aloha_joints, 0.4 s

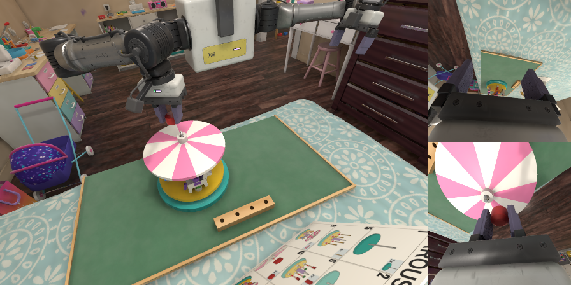R joints 103 60 -92 107 99 -98 -103, 489 -328 262, 0 -1 -100, -50 -87 1, 31. L joints 86 69 -64 118 108 -99 -35, 419 321 290, 1 -24 -97, 100 4 0, 94. Torso joints 166. Base. Camera 926 -345 542, -70 20 -68, 36 93 -9
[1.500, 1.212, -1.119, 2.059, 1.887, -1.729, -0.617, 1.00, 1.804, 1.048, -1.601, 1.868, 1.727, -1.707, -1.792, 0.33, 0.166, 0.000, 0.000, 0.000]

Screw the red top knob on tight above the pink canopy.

[1.500, 1.212, -1.118, 2.059, 1.887, -1.728, -0.617, 1.00, 1.795, 1.044, -1.603, 1.869, 1.722, -1.697, -1.786, 0.21, 0.166, 0.000, 0.000, 0.000]
